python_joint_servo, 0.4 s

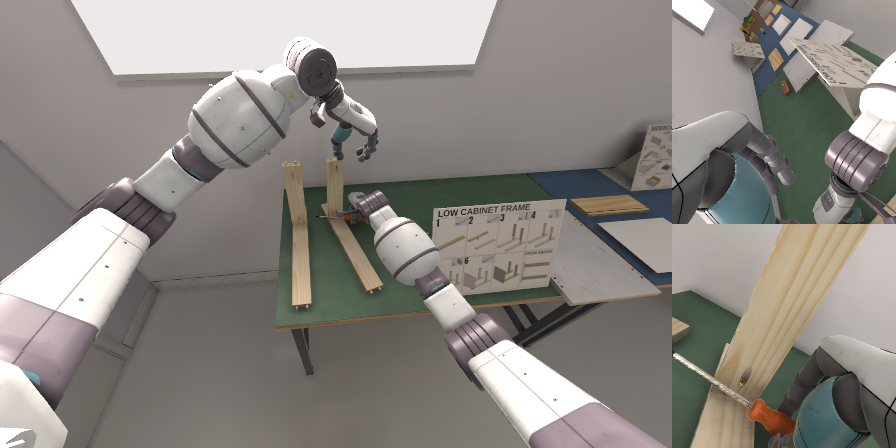R joints 43 13 -34 79 10 -55 30, 837 -39 845, 18 9 -98, 98 9 19, 6, tips 21 39 153, 24 77 155, 9 54 83. L joints 78 27 -53 98 -114 80 157, 730 -17 1194, 30 13 -95, -25 97 5, 38, tips 21 -29 153, 34 -87 155, 9 -87 154. Torso joints 557. Base. Head 2 46. Camera 125 3 1538, 69 3 -72, 4 -100 0
right.servo_j([0.746, 0.224, -0.597, 1.372, 0.172, -0.961, 0.522])
right.gripper.move(0.006)
right.move_thumb(0.021, 0.039, 0.153)
right.move_index(0.024, 0.077, 0.155)
right.move_middle(0.009, 0.054, 0.083)
left.servo_j([1.355, 0.466, -0.932, 1.711, -1.984, 1.391, 2.746])
left.gripper.move(0.038)
left.move_thumb(0.021, -0.029, 0.153)
left.move_index(0.034, -0.087, 0.155)
left.move_middle(0.009, -0.087, 0.154)
torso.move(0.557)
base.move(0.000, 0.000, 0.000)
head.move(0.036, 0.802)

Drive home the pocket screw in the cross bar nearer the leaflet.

right.servo_j([0.738, 0.246, -0.586, 1.451, 0.186, -1.024, 0.520])
right.gripper.move(0.000)
right.move_thumb(0.024, 0.061, 0.146)
right.move_index(0.027, 0.054, 0.147)
right.move_middle(0.009, 0.055, 0.080)
left.servo_j([1.354, 0.466, -0.932, 1.709, -1.984, 1.391, 2.744])
left.move_thumb(0.021, -0.028, 0.153)
